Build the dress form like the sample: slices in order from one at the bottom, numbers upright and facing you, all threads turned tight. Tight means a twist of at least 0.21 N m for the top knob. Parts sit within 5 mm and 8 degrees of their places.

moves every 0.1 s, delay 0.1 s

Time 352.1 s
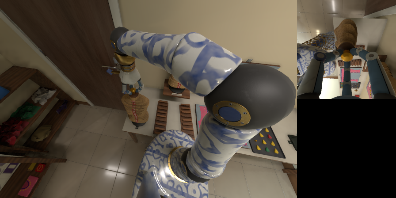C558 R481603329500600500564500577023t500481646i518508646m485512646e536531270

R501499500501503500500
R500498500500504500500
R500498501500504500500
R501499501500503500500t501526485i463487475m527476478
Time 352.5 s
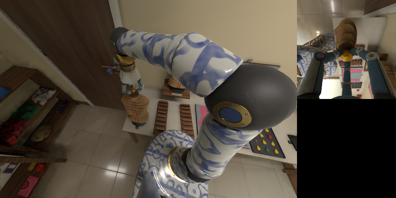C558 R481603329500600500567500575023t500481646i518509646m484511646e536531270

R501499500500503500500
R501498501500504500500
R501499500500504500500
R500499500500504500500t501527484i463488474m527476477
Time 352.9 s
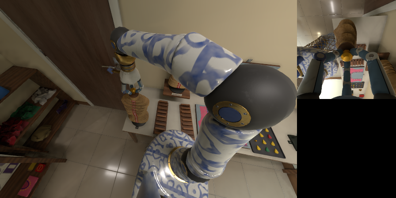C558 R481603329500600500569500572023t500481646i518508646m484511646e536531270

R500499500500504500500
hold
R501498501500503500500
R501498501500504500500t501526485i462489475m526475477
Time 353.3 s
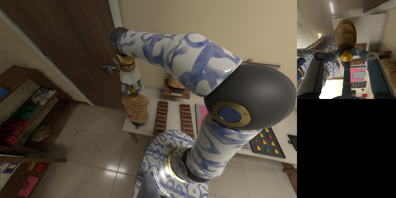C558 R481603329500600500572500569023t500481646i518509646m484511646e536531270

R501499500500504500500
R501499500500504500500
R501498500500504500500
R501499500500504500500
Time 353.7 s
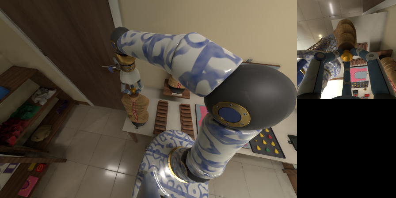C558 R481603329500600500575500566023t500481646i518509646m484511646e536531270

R501499500500504500500
R501498500500504500500
R501499500500503500500
R501499500500503500500t501526485i462490474m526474477
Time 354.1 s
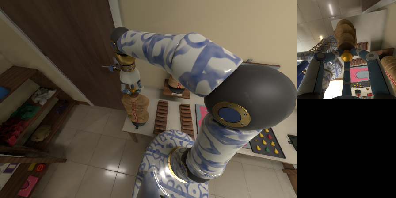C558 R481603329500600500578500563023t500481646i518509646m484511646e536531270

R501498500500504500500t501526485
R501498500500504500500t501526485
R501499500500504500500t501526485i461490474
R501499500500504500500t501526485m525474477
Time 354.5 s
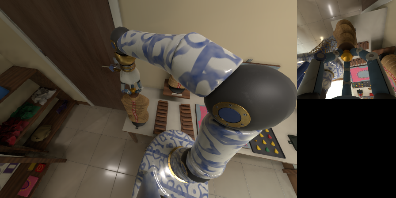C558 R481603329500600500580500560023t500481646i518509646m484511646e536531270

R501500500500500500500t501526485i461491474
Rt501526485
Rt501526485
Rt501526485m526474477
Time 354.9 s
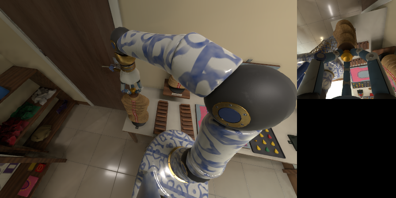C558 R481603329500600500580500560023t500481646i518509646m484511646e536531270

Rt501526485
Rt501525486i462489475m526475478
R501499500t501513494i482493491m514488492
Rt500499500i499500500m500500501
R501493500i500501500m499500500
R500485500t500499500i500502500m498500500
R501476498t500499499i501501499m498501499
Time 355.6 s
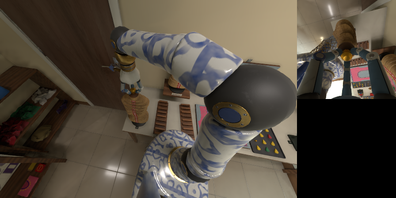C558 R481602329500600500580500560027t500478647i520509647m483512647e536531270

R503470495t500498499i502501499m498501499
R507468489t500491500i508505500m492504500
R511468483t500486500i512507500m487507500
R511472482t500487501i511507501m488506501
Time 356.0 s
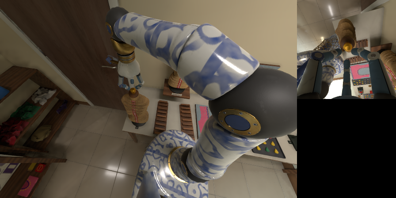C558 R482590326500600500581500559032t500476646i521511646m480513646e537530266

R509480486i507505500
R505488493
hold
R500499499
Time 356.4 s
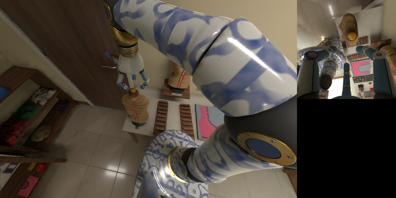C558 R486581320500600500581500559057t500463647i532518647m469518647e539528260

Rm499500500
R500500500
hold
hold
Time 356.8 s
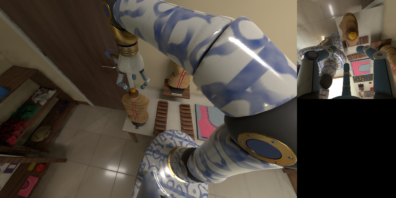C558 R486580320500600500581500559058t500463647i532519647m468519647e539528260

hold
hold
hold
hold
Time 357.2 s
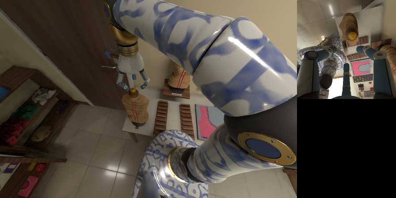C558 R486580320500600500581500559058t500463647i532519647m468519647e539528260

hold
hold
hold
hold
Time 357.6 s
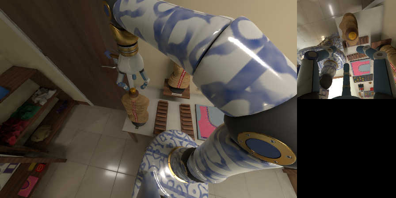C558 R486580320500600500581500559058t500463647i532519647m468519647e539528260

done
